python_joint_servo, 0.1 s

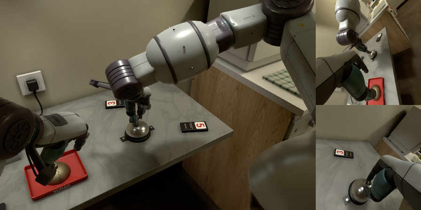R joints -23 136 51 110 78 -93 134, 740 -311 73, 1 0 -100, 27 -96 0, 8, tips 20 37 153, 24 76 154, 9 54 89. L joints 106 38 -49 119 78 -79 -13, 671 7 187, 32 -1 -95, -15 99 -6, 38, tips 22 -18 153, 22 -99 155, 8 -54 93. Torso joints 288. Camera 244 200 640, 51 -64 -58, -77 -64 2
right.servo_j([-0.397, 2.368, 0.896, 1.918, 1.365, -1.630, 2.337])
right.gripper.move(0.008)
right.move_thumb(0.020, 0.037, 0.153)
right.move_index(0.024, 0.076, 0.154)
right.move_middle(0.009, 0.054, 0.089)
left.servo_j([1.851, 0.655, -0.861, 2.085, 1.364, -1.386, -0.231])
left.gripper.move(0.038)
left.move_thumb(0.022, -0.018, 0.153)
left.move_index(0.022, -0.099, 0.155)
left.move_middle(0.008, -0.054, 0.093)
torso.move(0.288)

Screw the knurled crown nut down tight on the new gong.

right.servo_j([-0.422, 2.420, 0.908, 1.837, 1.491, -1.718, 2.515])
right.gripper.move(0.000)
right.move_thumb(0.024, 0.058, 0.146)
right.move_index(0.027, 0.057, 0.148)
right.move_middle(0.009, 0.054, 0.085)
